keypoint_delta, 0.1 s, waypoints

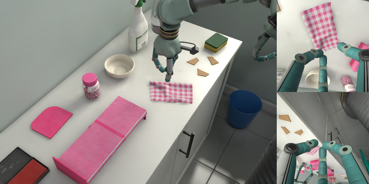R 410 625 740, -31 95 -6, -5 -8 -100, 8, tips 0 -21 147, 7 3 146, -7 3 146. L 98 685 738, 0 100 0, 12 0 -99, 24, tips 0 45 146, 7 -3 146, -7 -3 146. Camera 1593, 0 74 68, 100 0 0

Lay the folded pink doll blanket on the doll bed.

R501500499497500497498501506t500499500i498500499m502500499 L502502498489501504507501496t500500500i498501499m502500499
